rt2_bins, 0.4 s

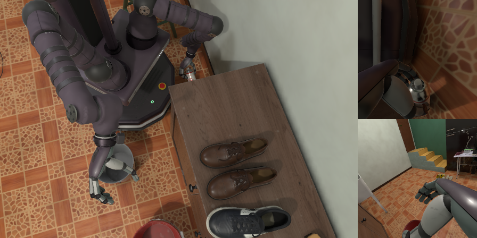R 448 -549 971, 72 -26 -64, -34 -94 -1, 80, tips 15 -5 140, 21 90 141, 4 89 141, -12 90 136, -27 93 120. L 304 300 91, 58 -21 -78, 66 68 31, 49, tips 16 -12 140, 22 -75 141, 4 -78 140, -12 -71 135, -27 -73 120. Camera 578 -509 1793, -10 27 -96, 87 49 4

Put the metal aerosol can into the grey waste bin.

0 128 128 128 128 128 128 76 128 128 128 128 128 128 128 128 128 128 128 128 128 128 128 155 108 182 169 142 169 179 128 128 128 128 128 128 128 128 128 128 130 128 128 128 128
